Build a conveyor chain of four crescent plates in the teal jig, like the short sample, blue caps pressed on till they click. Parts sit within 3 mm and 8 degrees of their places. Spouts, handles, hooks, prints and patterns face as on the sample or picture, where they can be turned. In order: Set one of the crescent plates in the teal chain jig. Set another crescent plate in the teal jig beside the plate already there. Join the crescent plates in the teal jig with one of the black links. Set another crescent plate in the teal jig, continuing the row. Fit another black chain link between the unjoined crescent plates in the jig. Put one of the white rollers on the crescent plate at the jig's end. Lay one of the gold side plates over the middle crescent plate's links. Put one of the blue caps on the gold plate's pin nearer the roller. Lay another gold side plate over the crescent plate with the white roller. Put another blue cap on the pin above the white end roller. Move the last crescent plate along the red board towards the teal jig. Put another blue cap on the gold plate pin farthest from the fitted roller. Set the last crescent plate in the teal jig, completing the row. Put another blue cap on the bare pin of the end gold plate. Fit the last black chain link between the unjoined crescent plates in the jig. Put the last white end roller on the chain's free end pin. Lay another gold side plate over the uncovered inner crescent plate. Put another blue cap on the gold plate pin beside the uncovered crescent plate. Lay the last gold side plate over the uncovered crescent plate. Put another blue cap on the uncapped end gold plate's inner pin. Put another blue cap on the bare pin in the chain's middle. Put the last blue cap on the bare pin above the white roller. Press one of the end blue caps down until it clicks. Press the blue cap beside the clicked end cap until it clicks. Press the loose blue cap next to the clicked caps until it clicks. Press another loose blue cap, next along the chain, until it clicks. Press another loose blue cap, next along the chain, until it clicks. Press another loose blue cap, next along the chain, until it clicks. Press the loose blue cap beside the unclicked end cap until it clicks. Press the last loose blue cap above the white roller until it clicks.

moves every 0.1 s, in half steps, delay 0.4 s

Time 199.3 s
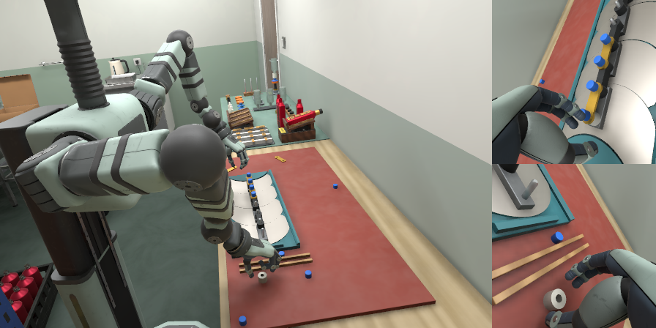C525 R495647402499600500593501536042t513512605i520566606m506566605r492534555e477543350 L477633530500600500413500549026t512480604i520441606m505441606r491466555e442519539

hold
hold
hold
hold
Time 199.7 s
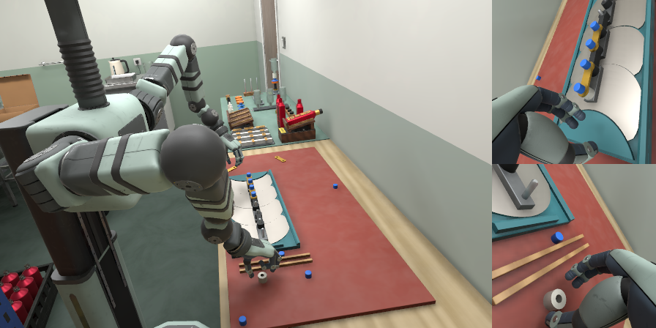C525 R495647402499600499593501536042t513512605i520566606m506566605r492534555e477543350 L473634539499600500416500555026t512480604i520441606m505441606r491466555e442522541

hold
R499498496
hold
hold
R498500498
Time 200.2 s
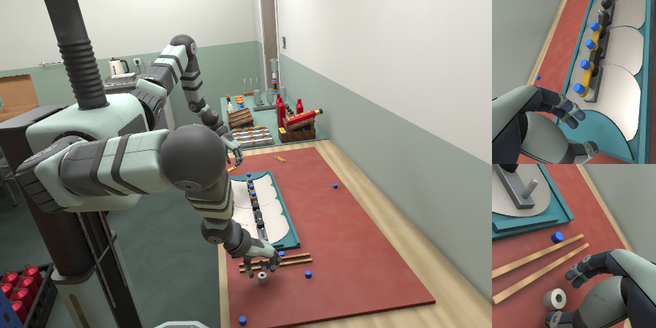C525 R495647402499600500593501536042t513512605i520566606m506566605r492534555e477543349 L473634539499600500416499555026t512480604i520441606m505441606r491466555e442522541

hold
Lt500502500i499497500m500501499
Lt500509502i498489502m499511492
Lt500520501i497479501m499518479
Lt501525499i495476498m500520465
Lt501521497i495482496m501510471
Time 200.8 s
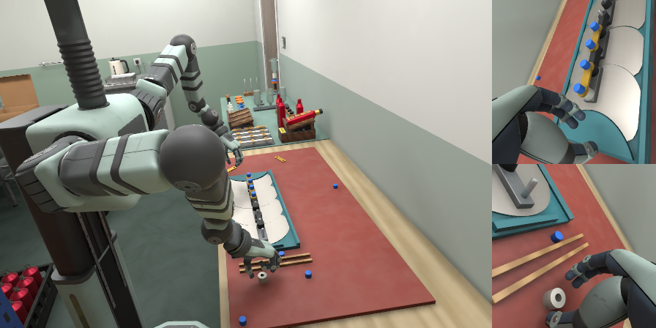C525 R495647401499600500593501536042t513512605i520566606m506566605r492534555e477543349 L473634539499600500416499555026t512480604i520441606m505441606r491466555e442522541

Li496490497m501504482
hold
Lm500500495
hold
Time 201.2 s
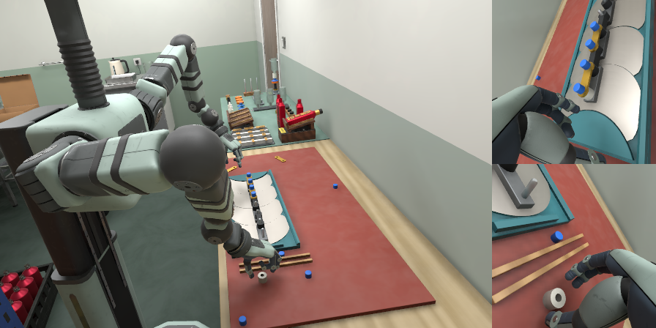C525 R495647401499600500593501536042t513512605i520566606m506566605r492534555e477543349 L473634539499600500416499555045t512498606i517421607m504460583r491466555e442522541

hold
hold
hold
hold
